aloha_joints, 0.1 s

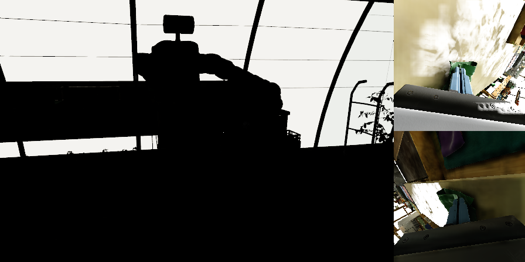R joints 84 -2 -117 76 82 -104 81, 733 101 834, 0 -67 -74, 1 74 -67, 2. L joints 71 30 -89 63 121 -55 -165, 959 101 836, 0 -67 -74, 0 -74 67, 2. Torso joints 753. Base. Camera 2051 -315 1282, -95 22 -23, 22 97 1
[1.236, 0.518, -1.561, 1.094, 2.105, -0.966, -2.872, 0.02, 1.458, -0.032, -2.035, 1.329, 1.433, -1.819, 1.418, 0.02, 0.753, 0.000, 0.000, 0.000]

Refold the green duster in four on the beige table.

[1.239, 0.513, -1.559, 1.099, 2.100, -0.964, -2.859, 0.00, 1.464, -0.025, -2.032, 1.341, 1.434, -1.824, 1.422, 0.00, 0.753, 0.000, 0.000, 0.000]
